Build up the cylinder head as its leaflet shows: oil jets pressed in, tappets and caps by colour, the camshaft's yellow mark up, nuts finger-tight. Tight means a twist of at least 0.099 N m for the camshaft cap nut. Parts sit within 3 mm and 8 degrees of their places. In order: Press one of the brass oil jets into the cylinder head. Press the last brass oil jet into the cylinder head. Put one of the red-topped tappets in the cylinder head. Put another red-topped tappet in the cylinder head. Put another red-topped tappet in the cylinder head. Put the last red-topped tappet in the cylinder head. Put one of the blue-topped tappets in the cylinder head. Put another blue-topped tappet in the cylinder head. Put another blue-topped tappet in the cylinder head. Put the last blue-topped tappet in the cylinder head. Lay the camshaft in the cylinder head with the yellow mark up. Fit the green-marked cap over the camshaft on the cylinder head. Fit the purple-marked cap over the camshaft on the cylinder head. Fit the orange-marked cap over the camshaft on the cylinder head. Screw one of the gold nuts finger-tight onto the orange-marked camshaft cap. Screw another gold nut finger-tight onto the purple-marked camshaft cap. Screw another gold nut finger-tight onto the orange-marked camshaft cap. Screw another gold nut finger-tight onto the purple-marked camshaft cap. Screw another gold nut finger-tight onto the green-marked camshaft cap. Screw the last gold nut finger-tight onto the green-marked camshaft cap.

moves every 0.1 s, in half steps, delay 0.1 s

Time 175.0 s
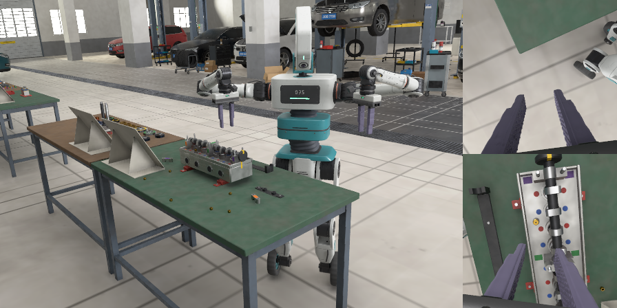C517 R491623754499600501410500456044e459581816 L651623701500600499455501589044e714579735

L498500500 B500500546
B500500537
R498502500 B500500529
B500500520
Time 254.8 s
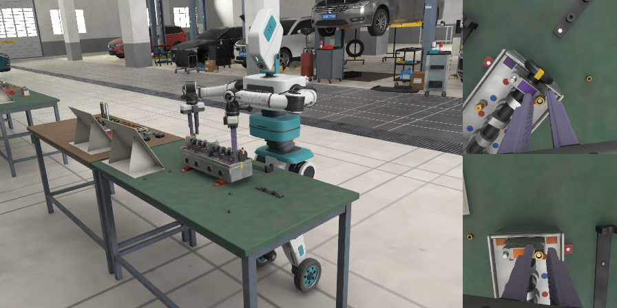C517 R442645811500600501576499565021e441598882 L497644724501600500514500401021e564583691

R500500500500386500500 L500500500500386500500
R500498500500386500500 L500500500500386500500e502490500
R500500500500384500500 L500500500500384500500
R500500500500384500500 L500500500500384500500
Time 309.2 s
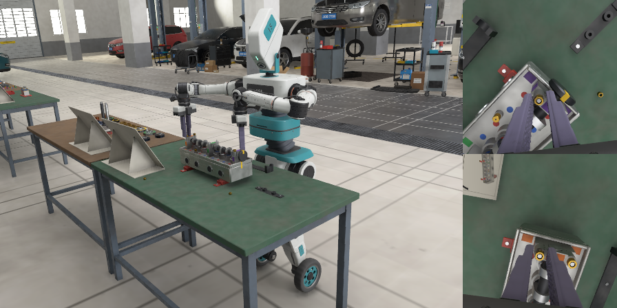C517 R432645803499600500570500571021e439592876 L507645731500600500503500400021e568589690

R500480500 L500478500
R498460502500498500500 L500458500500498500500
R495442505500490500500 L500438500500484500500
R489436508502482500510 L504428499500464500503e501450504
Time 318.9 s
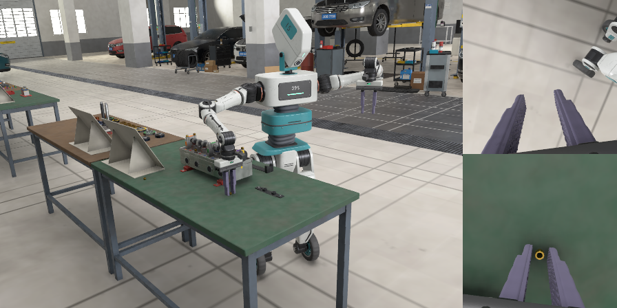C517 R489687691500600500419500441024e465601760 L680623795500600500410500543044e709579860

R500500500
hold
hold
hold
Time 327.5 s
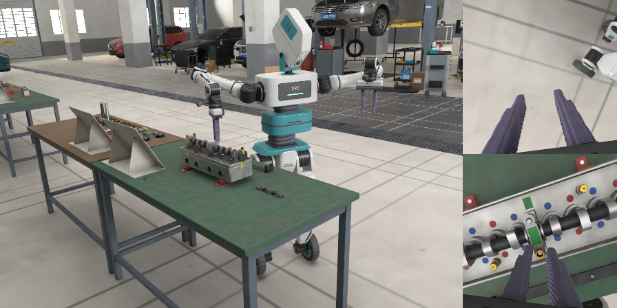C517 R474644771500600500457500590021e451568842 L680623795500600500410500543044e709579860

R500500500500384500500
R500500500500384502500e492528497
R500500500500386502500
R500500500500386500500
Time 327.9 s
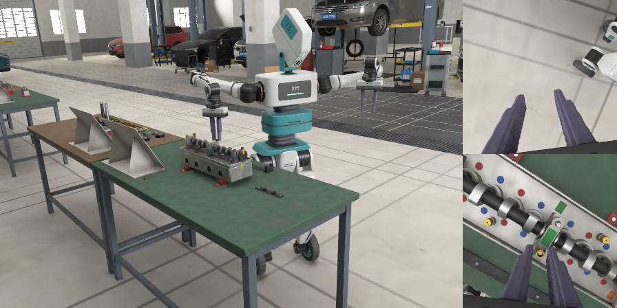C517 R474643771500600499403500525021e449574843 L680623795500600500410500543044e709579860

R500500500500384500500e494524497
R500500500500384500500
R500500500500384502500e495524495
R500500500500386502500
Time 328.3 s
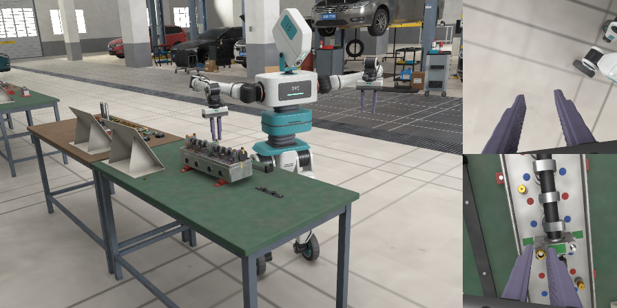C517 R474644771501600499418500442021e448579842 L680623795500600500410500543044e709579860

R500500500500386500500
R498500500500384500500e497518495
R500500500500384500500
R500500500500386500500e495522495
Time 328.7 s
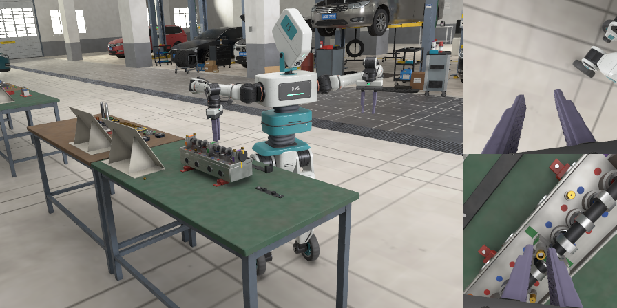C517 R474644771501600500503500400021e447583841 L680623795500600500410500543044e709580859

R500500500500386500500
R500500500500384500500e495522495
R500500500500384500500
R500500500498384500500
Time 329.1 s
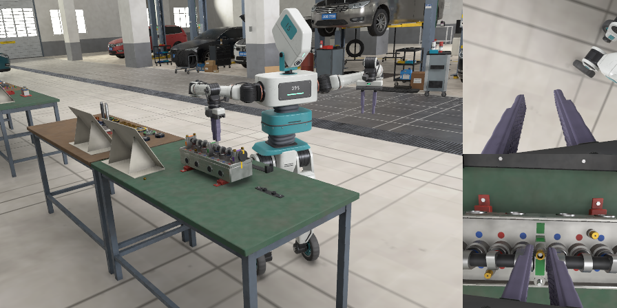C517 R474643771501600501571500430021e446587840 L680623795500600500410500543044e710579860

R500502502500394500479e498518498
R500500500500434500500
R500500498500476500500
hold
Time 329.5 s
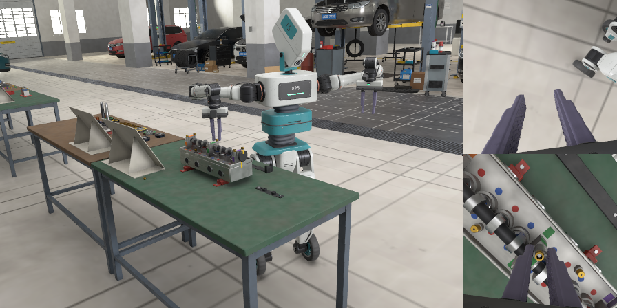C517 R474644772500600501599500485012e446589839 L680623795500600500410500543044e709579860

R500498500500508500500
R500498500500550500500
R500500500500594500500
R500500500500612500500e503484505
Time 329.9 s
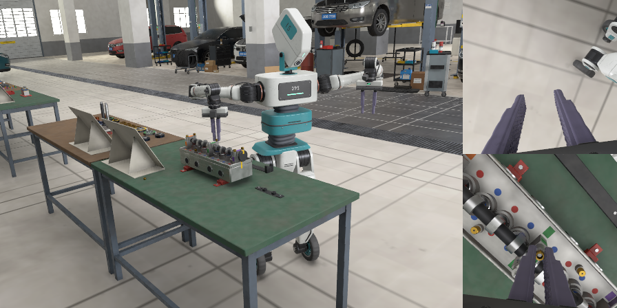C517 R474644771500600501592500460012e447587840 L680623795500600500410500543044e709579860

R500500500500614500500
R500500500500616500500e503486505
R500500500500616500500
R498500500500616500500e504484503
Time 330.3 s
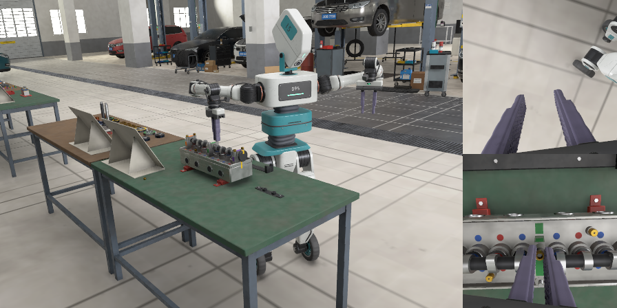C517 R474644771501600500529500404012e447583841 L680623795500600500410500543044e709579859

R498500502502616500500
R498500502502616500500e502484502
R498500502502616500500
R499500504502616500500
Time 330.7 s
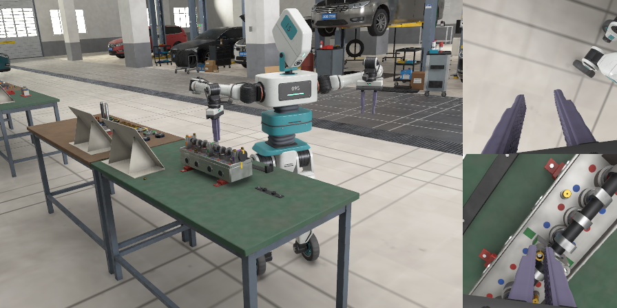C517 R474644771501600499445500417012e448580842 L680623795500600500410500543044e709579860

R499500504502616500500e504482503
R499500504502616500500
R499500504502614500500
R501500506502614498500e506476503
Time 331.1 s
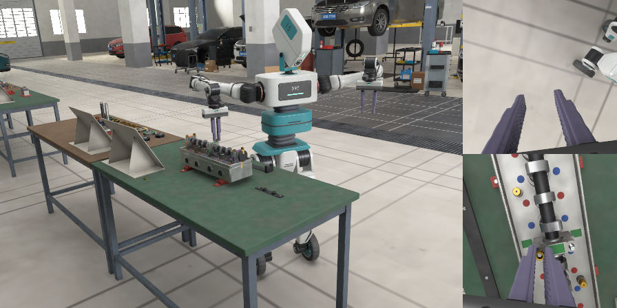C517 R474644771500600499401499489012e449574842 L680623795500600500410500543044e709579860

R501500506502616498500
R501500506502616498500e506478499
R503500505502616498500
R503500505502616498500
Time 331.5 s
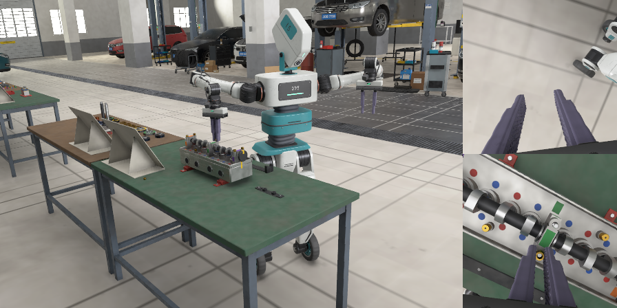C517 R474644771499600499436500577012e450569842 L680623795500600500410500543044e709579860

R503500505500616498500e510474501
R503500505500616498500
R503500505500614498500
R504500503500614498500e510472497
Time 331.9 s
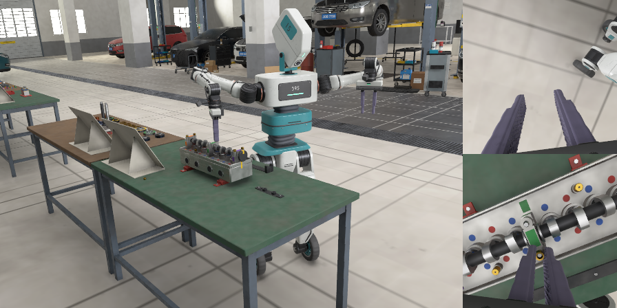C517 R474644771499600500507500600012e453562842 L680623795500600500410500543044e709579860

R504500503500608498500
R504500501500568498500
hold
hold
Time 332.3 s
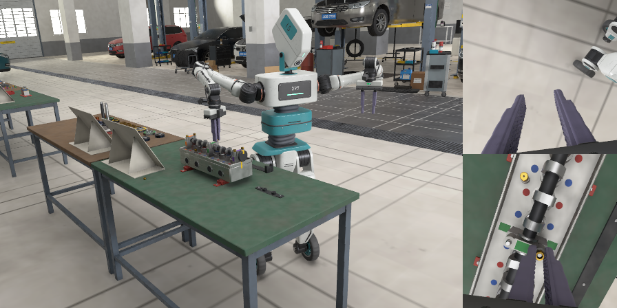C517 R474644771499600500564500577012e454558841 L680623795500600500410500543044e709579860

hold
R504500501500500500510
R504500501500500500509
hold
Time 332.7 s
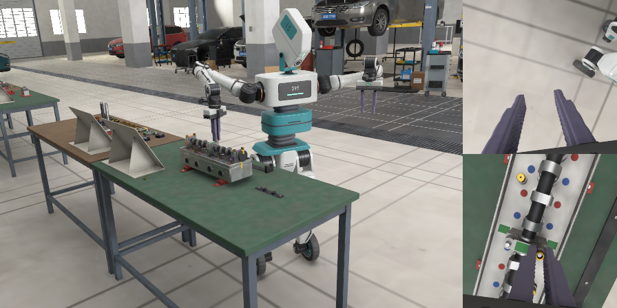C517 R474644771499600500565500576020e454558841 L680623795500600500410500543044e709579860

hold
R500500500500472498500
R500500500500426498500e489526505
R500500500500396500500
